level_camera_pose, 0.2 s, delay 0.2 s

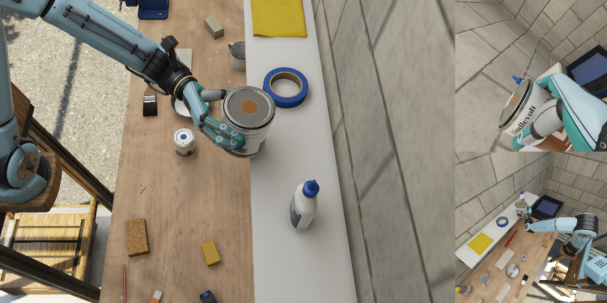R 37 702 483, 99 4 -16, -16 -1 -99, 96, tips 14 -11 123, 20 108 123, 3 104 125, -13 104 122, -28 105 101. Camera 1263, 1 87 49, 100 -1 0
R509675371599504484484499401096t500500500i500500500m500500500r500500500l500500500

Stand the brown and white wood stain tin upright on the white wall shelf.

R534678370599500486486499401087t505536504i499489503m502483501r501497501
